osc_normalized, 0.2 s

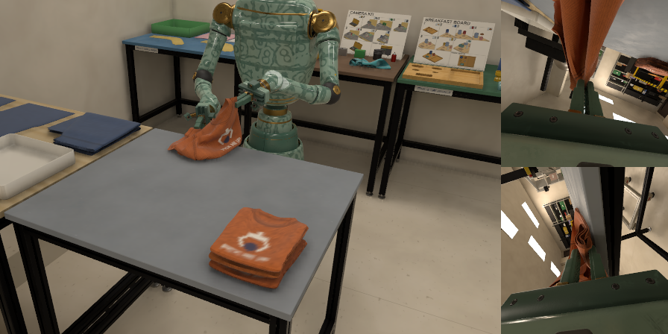R 651 -67 23, 95 27 -15, -15 1 -99, 17. L 681 114 168, 95 -26 -17, 24 96 -13, 4. Base. Camera 2030 778 686, -81 -36 -45, -42 91 3

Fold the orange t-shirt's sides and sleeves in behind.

[-0.003, 0.000, -0.019, 0.007, 0.021, 0.001, 0.81, 0.000, 0.000, 0.000, 0.000, 0.000, 0.000, 1.00, 0.000, 0.000, 0.000]
